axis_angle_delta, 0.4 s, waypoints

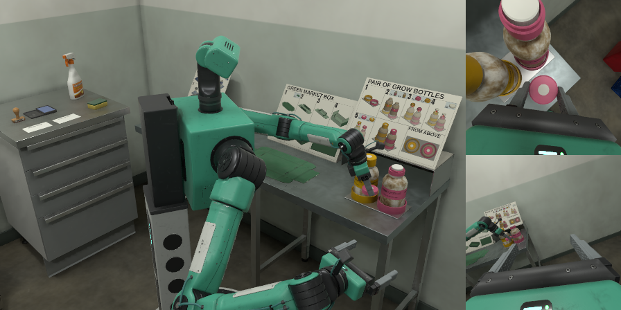R 273 -616 266, 94 32 -7, 31 -94 -12, 110. L 618 -110 115, 38 -17 -91, -41 -91 0, 57. Base. Camera -286 -1327 968, 27 86 -44, 95 -31 -2

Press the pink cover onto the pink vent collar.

right rotation: -0.81 -0.58 -0.04 0.1
left position: 4.8 1.0 9.5; rotation: 0.12 0.07 -0.99 0.7; gripper: 4.2
base: 0.0 0.0 0.0
